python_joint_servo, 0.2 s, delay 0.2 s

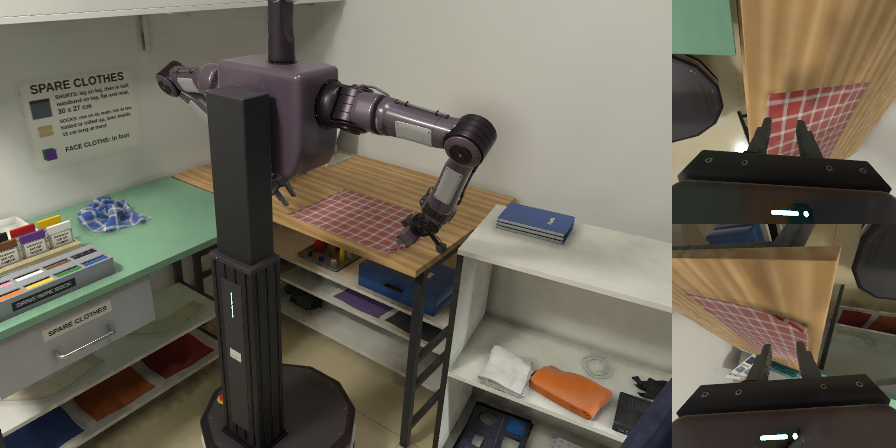R joints 62 89 -124 117 5 12 -170, 328 -242 878, 42 64 -64, -89 16 -42, 35. L joints 56 85 -117 131 2 -33 0, 327 237 875, 49 -21 -85, 86 0 50, 35. Torso joints 821. Base. Camera -1031 -1011 1661, 72 55 -43, 61 -79 2
right.servo_j([1.076, 1.557, -2.169, 2.041, 0.088, 0.217, -2.971])
right.gripper.move(0.035)
left.servo_j([0.969, 1.486, -2.041, 2.287, 0.040, -0.581, 0.007])
left.gripper.move(0.035)
torso.move(0.821)
base.move(0.000, 0.000, 0.000)

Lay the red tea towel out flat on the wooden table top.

right.servo_j([1.074, 1.559, -2.164, 2.073, 0.083, 0.153, -2.919])
right.gripper.move(0.032)
